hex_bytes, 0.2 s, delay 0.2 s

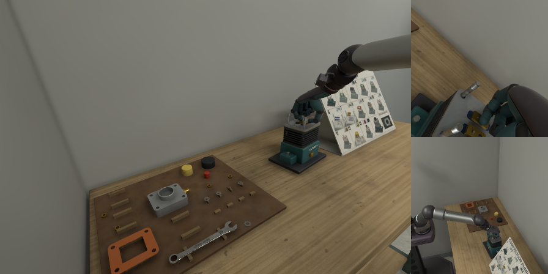R 334 266 672, 3 100 2, -54 0 84, 10, tips 18 30 106, 17 65 108, 6 44 74, -10 40 66, -22 39 59. Base. Camera 417, -3 40 92, 100 9 0

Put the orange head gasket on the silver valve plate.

7F6800738800800800E71800800800800800800800800800800800800800800800800800800
